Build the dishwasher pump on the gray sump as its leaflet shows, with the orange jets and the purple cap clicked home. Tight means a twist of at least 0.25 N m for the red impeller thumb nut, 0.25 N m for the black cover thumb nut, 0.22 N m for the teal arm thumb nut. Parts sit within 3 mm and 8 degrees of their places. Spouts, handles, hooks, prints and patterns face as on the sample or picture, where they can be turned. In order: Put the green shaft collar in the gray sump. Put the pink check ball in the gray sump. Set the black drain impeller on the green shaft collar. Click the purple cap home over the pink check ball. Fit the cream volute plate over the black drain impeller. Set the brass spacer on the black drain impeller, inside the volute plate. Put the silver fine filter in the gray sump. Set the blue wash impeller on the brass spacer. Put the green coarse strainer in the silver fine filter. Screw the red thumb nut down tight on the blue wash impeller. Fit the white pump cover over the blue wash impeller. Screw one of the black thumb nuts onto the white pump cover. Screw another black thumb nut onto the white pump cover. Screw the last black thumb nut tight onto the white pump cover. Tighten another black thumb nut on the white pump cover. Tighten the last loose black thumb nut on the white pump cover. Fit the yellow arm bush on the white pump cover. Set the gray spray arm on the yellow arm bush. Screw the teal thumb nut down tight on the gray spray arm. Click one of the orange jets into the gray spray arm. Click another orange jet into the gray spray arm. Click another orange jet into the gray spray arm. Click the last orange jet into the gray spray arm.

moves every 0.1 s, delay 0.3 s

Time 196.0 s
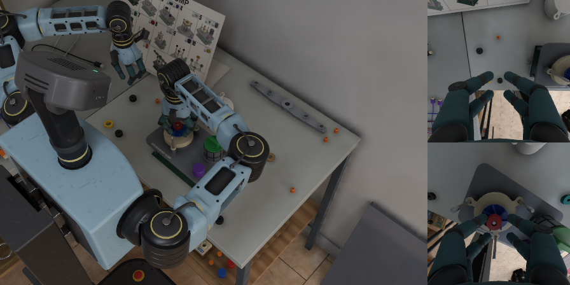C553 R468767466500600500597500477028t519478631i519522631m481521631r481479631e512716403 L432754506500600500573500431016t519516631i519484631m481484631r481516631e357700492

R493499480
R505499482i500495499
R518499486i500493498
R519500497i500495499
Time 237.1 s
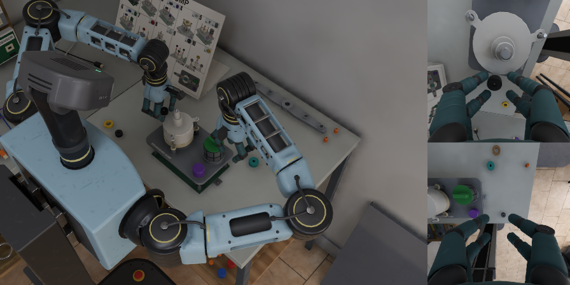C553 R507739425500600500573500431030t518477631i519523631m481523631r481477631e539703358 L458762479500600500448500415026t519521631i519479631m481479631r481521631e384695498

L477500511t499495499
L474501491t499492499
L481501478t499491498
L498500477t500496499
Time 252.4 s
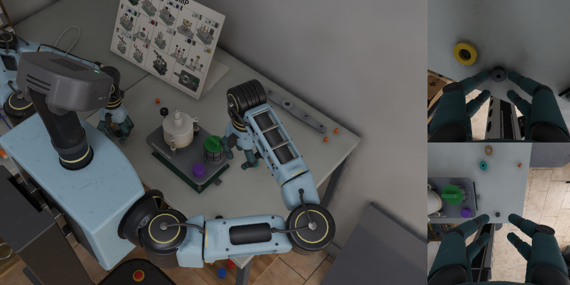C553 R513739420500600500573500431030t518477631i519523631m481523631r481477631e540703351 L415799482496598483598500479028t519521631i519477631m481479631r481522631e349710488

Lt500493499i500509498m500505499r500495499
Lt500493498i500510497r500497500
Lt500492498i500511497m500503500r500497500
hold
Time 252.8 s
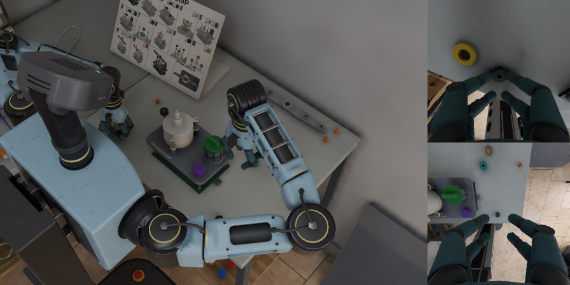C553 R513739420500600500573500431030t518477631i519523631m481523631r481477631e540703351 L416799483496598483598500479020t519519630i519483630m481489628r481511628e349711488

Li500512496m500502499
Li500513495m500502499r500498499
hold
R501498498 L500495499t500492497
R503496496 L500485499500499500500
R504497495 L504472498500497500500
R505500493 L511458497500492500500
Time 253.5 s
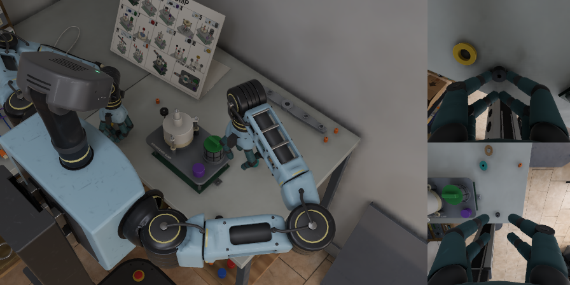C553 R513739420500600500573500432030t518477631i519523631m481523631r481477631e540703351 L415799482496598483598500479019t519518631i519483630m481493627r481507627e349710488

R504502494 L520449496500487500500
R503502496500501500500 L528443495500481500500
L534441494500477500500
L537441494500475500500
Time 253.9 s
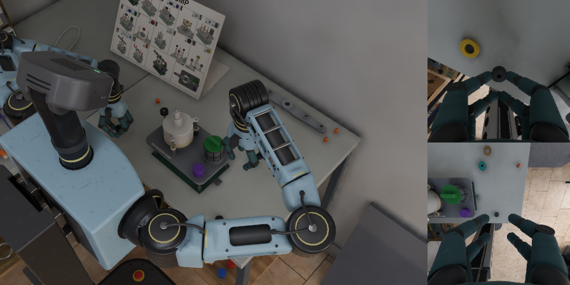C553 R514738419500600500573500432030t518477631i519523631m481523631r481477631e540703350 L417791482497598483599500484019t519518630i519483631m481493627r481507627e347710487

L539441493500474500500
L540441493500474500500e529477514
L541442492499472500500
L544444492499471500500
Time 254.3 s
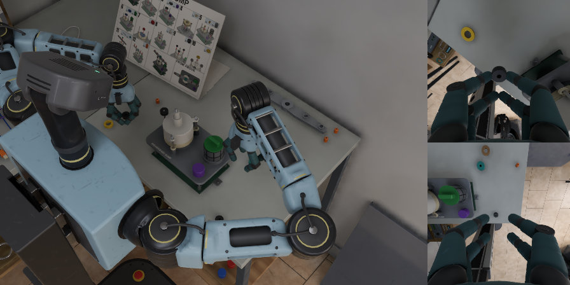C553 R515739418500600500572500431030t518477631i519523631m481523631r481477631e540704349 L429770481502599483599500512019t519518630i519483631m481493627r481507627e352705490

L547447492499469500500
L550449491500467500500
L552457491500465499500
L555468490500463499500
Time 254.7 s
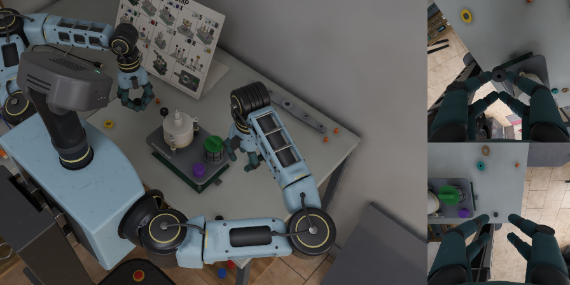C553 R515739418500600500572500431030t518477631i519523631m481523631r481477631e540704349 L443752479507599484591500542019t519518630i519483631m481493627r481507627e363697494

L558480489500461499500e553476501
L563491489500458499500e558478498
L562500489500458499500e558482495
L558510490500461499500e555488493
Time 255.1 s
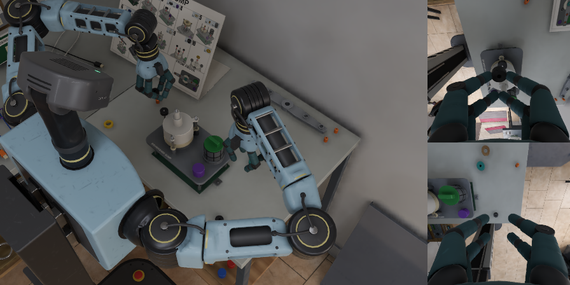C553 R515739418500600500572500431030t518477631i519523631m481523631r481477631e540704349 L460741476512599488568500573019t519518630i519483631m481493627r481507627e378689496

L550520491500466499500
L541530493500472499500
L532534495501478499500
L523531496501484499500
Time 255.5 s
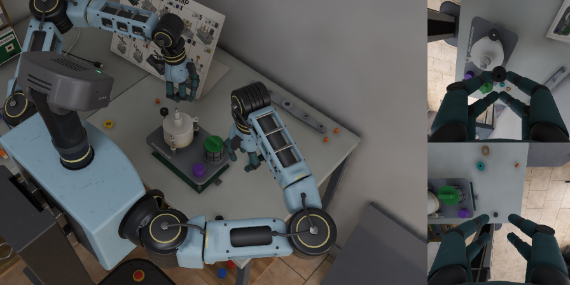C553 R515739418500600500572500431030t518477631i519523631m481523631r481477631e540704349 L479742473515599494531501595019t519518630i519483631m481493627r481507627e396684494

L514523498501489499500
L507513499
hold
hold
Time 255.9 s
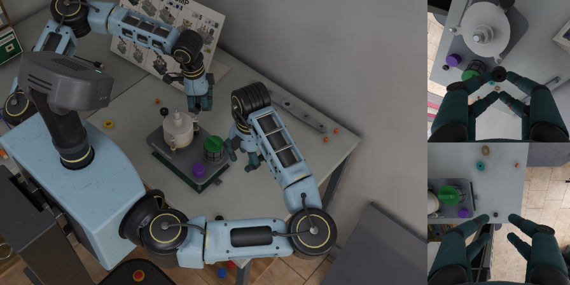C553 R515739418500600500572500431030t518477631i519523631m481523631r481477631e540704349 L489752471516599498510500599019t519518630i519483631m481493627r481507627e406686492

hold
hold
hold
hold
R498500500 L498499500
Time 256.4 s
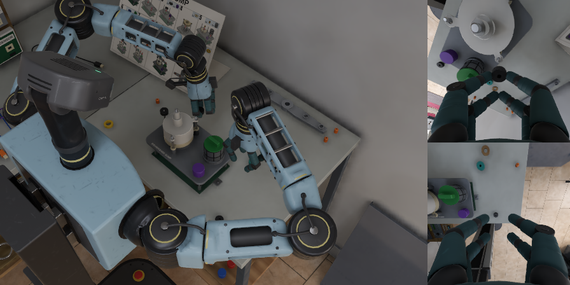C553 R515739418500600500572500431030t518477631i519523631m481523631r481477631e540704349 L489754471517599499508500600019t519518630i519483631m481493627r481507627e407687492

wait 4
L498501499
L497503499
L495504500
L495505500
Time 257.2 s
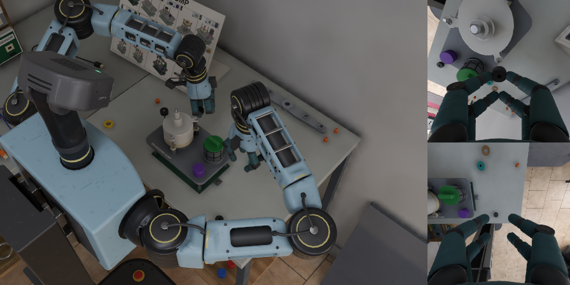C553 R515739418500600500572500431030t518477631i519523631m481523631r481477631e540704349 L489753472517599499508500600019t519518630i519483631m481493627r481507627e407687492

L494505500
L494505500
L494505500499500499500
L495505499
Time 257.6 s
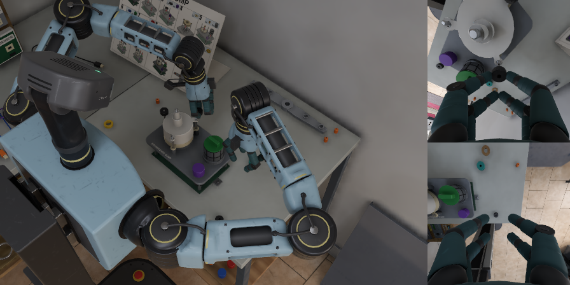C553 R515739418500600500572500431030t518477631i519523631m481523631r481477631e540704349 L488755472517599499508500600019t519518630i519483631m481493627r481507627e406687492

L495506499
L496506499500500500500
L497506500
L498506500
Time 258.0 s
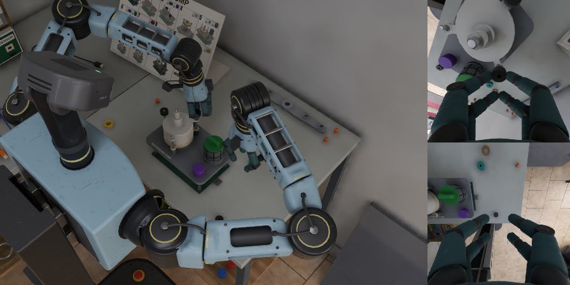C553 R515739418500600500572500431030t518477631i519523631m481523631r481477631e540704349 L487757472518598498508500600019t519518630i519483631m481493627r481507627e405688493

L499507500
L499507499
L499505499
L499503499
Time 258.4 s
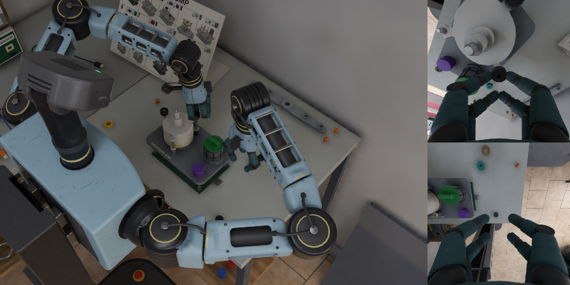C553 R515739418500600500572500431030t518477631i519523631m481523631r481477631e540704349 L486759472517598498508500600019t519518630i519483631m481493627r481507627e404689493

hold
hold
Lt500494499i500510497r500499500
Lt500498500i500503499m500501500
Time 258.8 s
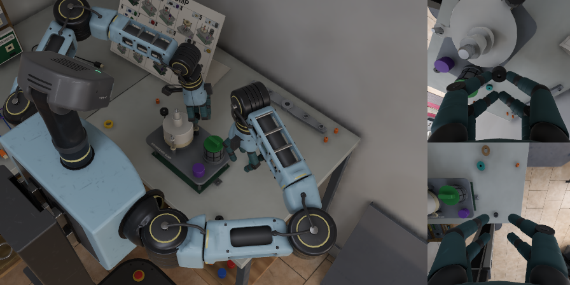C553 R515739418500600500572500431030t518477631i519523631m481523631r481477631e540704349 L486760472517598498508500600021t519519631i519482631m481493627r481508628e405689493

Lt500501500i500499500m500499500r500501500
L499500500t500503500i500497500m500497500r500503500
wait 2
L500500500500499501500t500499500m500494501r500505501
L508502500501496510500t500499500m500492502r500508502
L516503502501492518500m500491503r500508503
L516503510501490517500r500507502
L508502518500489511500t500501500i500499500
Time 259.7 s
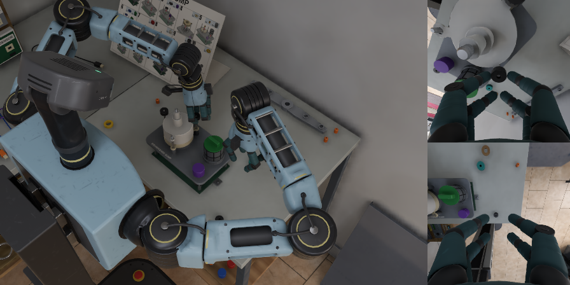C553 R515739418500600500572500431030t518477631i519523631m481523631r481477631e540704349 L486761472517599498508500600025t519521631i519480631m481488628r481512628e406689493

L494500513500490504500m500497501r500503501
L482499503
L474499500
L471500500i500503500
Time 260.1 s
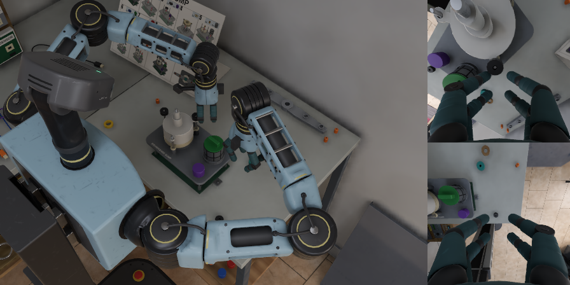C553 R515739418500600500572500431030t518477631i519523631m481523631r481477631e540704349 L491762474501600500499500600025t519521631i519479631m481481630r481519630e416690489

L478500487i500507499
L490500471500500500500i500510499
L505500474i500509499
L516500487i500502499
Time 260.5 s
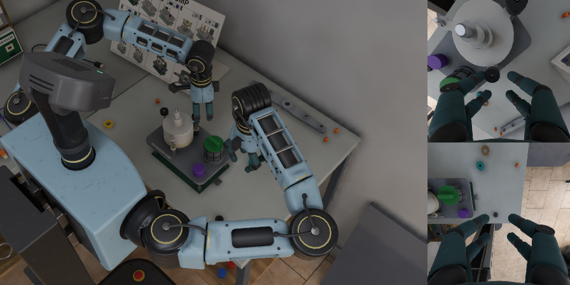C553 R515739418500600500572500431030t518477631i519523631m481523631r481477631e540704349 L484762475500600500492500600034t519521631i519471632m481479631r481521631e410689492

L522500495i500499500e522501490
L525499497t499497500
L519500511t498493499
L509500526t498491499
